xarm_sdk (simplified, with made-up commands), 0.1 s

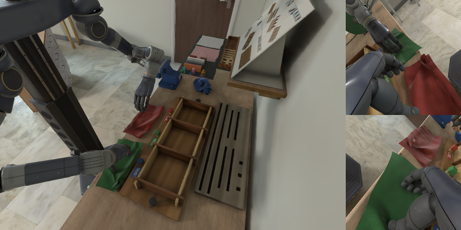R 338 -145 16, 0 0 -100, -11 99 0, 68, tips 15 5 125, 21 88 126, 4 88 125, -12 89 121, -28 91 109. L 334 130 133, -1 0 -100, 9 100 0, 75, tips 15 -2 125, 21 -92 125, 4 -92 125, -12 -93 122, -27 -93 108. Base. Camera 684 -404 720, -23 64 -74, 94 35 1
right.set_servo_cartesian([337.5, -145.1, 15.6, -179.8, 0.2, -174.0])
right.set_gripper_position(603)
right.move_thumb(14.8, 5.1, 124.7)
right.move_index(20.9, 88.4, 125.7)
right.move_middle(4.2, 88.2, 125.1)
right.move_ring(-12.1, 88.8, 121.3)
right.move_little(-28.1, 90.5, 108.8)
left.set_servo_cartesian([333.9, 130.1, 132.7, -180.0, -0.4, 175.0])
left.set_gripper_position(664)
left.move_thumb(14.7, -1.7, 124.7)
left.move_index(20.9, -91.6, 125.3)
left.move_middle(4.4, -91.6, 125.3)
left.move_ring(-12.4, -92.8, 121.5)
left.move_little(-27.5, -93.0, 107.8)
base.move(0.0, 0.0, 0.0)

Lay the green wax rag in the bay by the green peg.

right.set_servo_cartesian([337.0, -145.6, 11.2, -179.7, 0.1, -174.0])
right.set_gripper_position(563)
right.move_thumb(14.8, 10.1, 124.7)
right.move_index(20.9, 86.4, 125.7)
right.move_middle(4.2, 87.2, 125.1)
right.move_ring(-12.1, 83.8, 121.3)
right.move_little(-27.1, 85.5, 108.8)
left.set_servo_cartesian([333.9, 129.9, 132.7, -180.0, -0.4, 175.0])
left.set_gripper_position(672)
left.move_thumb(14.9, -1.3, 124.6)
left.move_index(20.9, -91.6, 125.2)
left.move_middle(4.4, -91.8, 125.3)
left.move_ring(-12.4, -92.5, 121.5)
left.move_little(-27.3, -93.1, 108.0)
base.move(-0.2, 0.0, 0.0)
